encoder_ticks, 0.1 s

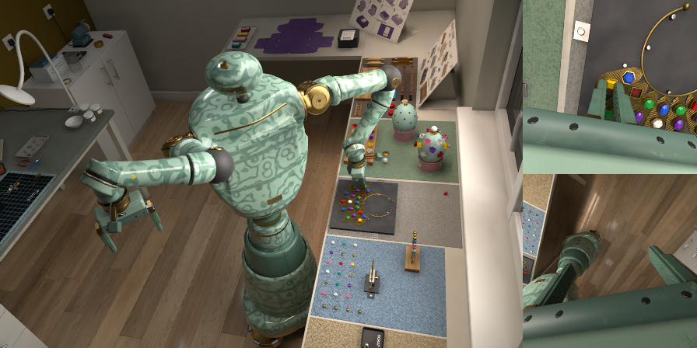R joints 118 -14 68 91 -1 154 27, 362 -448 584, 0 0 -100, 0 -100 0, 110. L joints 21 86 -103 126 11 -56 157, 90 416 32, 11 14 -98, 76 -66 0, 12. Torso joints 407. Base. Camera 1184 -343 1397, -70 21 -68, 43 89 -16
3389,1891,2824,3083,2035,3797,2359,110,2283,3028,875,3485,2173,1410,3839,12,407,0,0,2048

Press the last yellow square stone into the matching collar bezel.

3390,1891,2824,3083,2034,3797,2359,110,2286,3028,877,3482,2181,1417,3829,27,406,0,0,2048
